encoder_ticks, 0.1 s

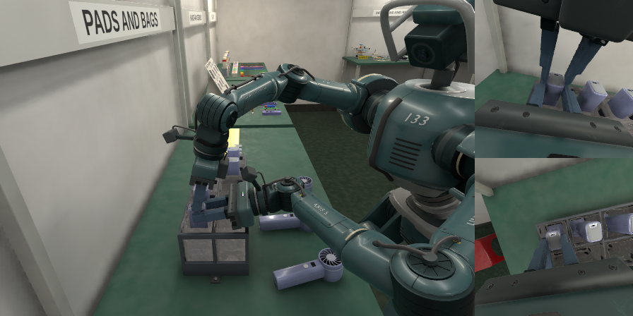R joints 109 -10 -110 43 106 -81 60, 601 46 987, 25 -5 -97, -18 -98 0, 27. L joints 79 31 -95 108 -2 -67 92, 600 46 957, 96 -17 -21, -18 -98 0, 29. Torso joints 321. Base. Camera 592 571 1351, -14 -88 -45, -99 16 -2
3284,1940,797,2541,3257,1125,2736,27,2949,2395,967,3275,2028,1281,3098,29,321,0,0,2048

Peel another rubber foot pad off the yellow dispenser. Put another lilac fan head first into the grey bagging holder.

3287,1939,800,2537,3257,1120,2733,37,2949,2395,967,3276,2028,1280,3098,20,321,0,0,2048
